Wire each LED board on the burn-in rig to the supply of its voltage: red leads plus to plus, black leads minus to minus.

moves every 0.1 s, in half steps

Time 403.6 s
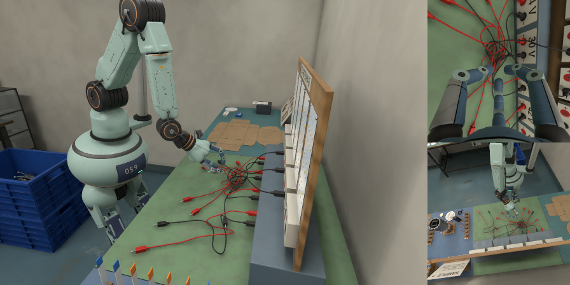C523 R500615454566570527565465433022t500481646i516510646m483510647e445486447

R492502521499462502500
R492502521499462504500
R492502522499462504500
R493504523499462502500
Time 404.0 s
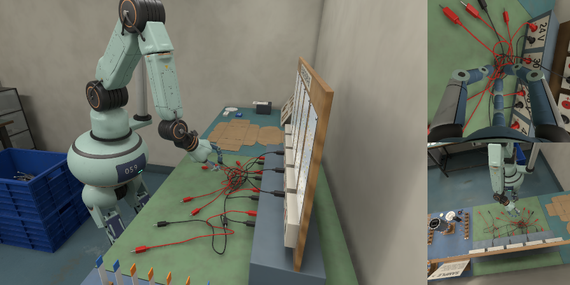C523 R498616459556572542581465452022t500481646i516510646m483510647e445487446

R496504522497462501500
R496502522497462501500
R493502523497464503500
R493504523497464503500
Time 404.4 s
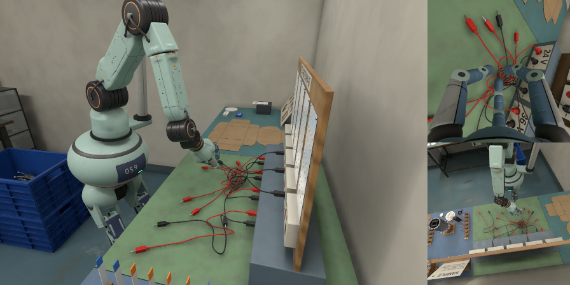C523 R496617465539574555592466480022t500481646i516510646m483510647e447488446

R496506522497462501500
R497506525497462501500
R497506525497462501500
R497506525497462501500
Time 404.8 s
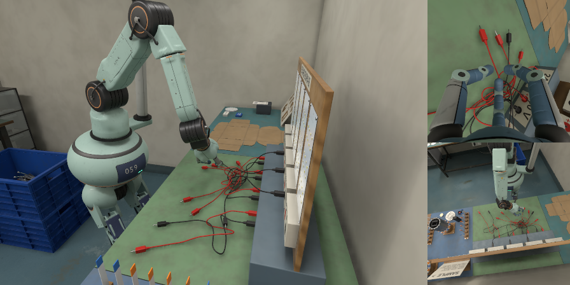C523 R495618470521575563594466509022t500481646i516510646m483510647e450490448

R498506523497462501500
R500506523496464500500
R500506523496464500500
R500506523498462499500
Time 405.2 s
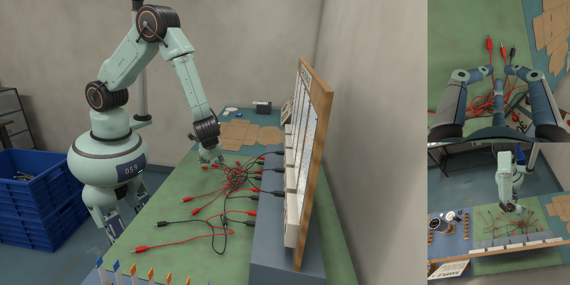C523 R494619475506577564589467532022t500481646i516510646m483510647e455493451

R499508521498462499500
R500506513497474501500
hold
hold
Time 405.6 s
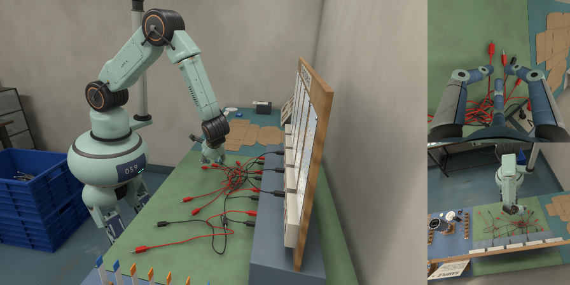C523 R493620478493577563581468549022t500481646i516510646m483510647e458495453

R502502507498484499500
R501506513496468499500
R501508515496464499500
R501506513496464499500
